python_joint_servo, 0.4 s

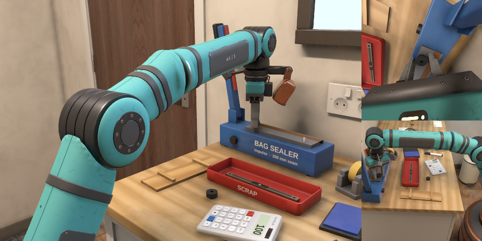R joints -29 29 56 0 94 67, 829 419 100, 0 0 -100, 62 79 0, 35. Base. Camera 246 -423 417, 37 88 -29, 92 -39 -4
arm.servo_j([-0.499, 0.506, 0.981, 0.001, 1.649, 1.163])
arm.gripper.move(0.035)
base.move(0.000, 0.000, 0.000)

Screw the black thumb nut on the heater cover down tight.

arm.servo_j([-0.500, 0.508, 0.977, -0.002, 1.654, 0.107])
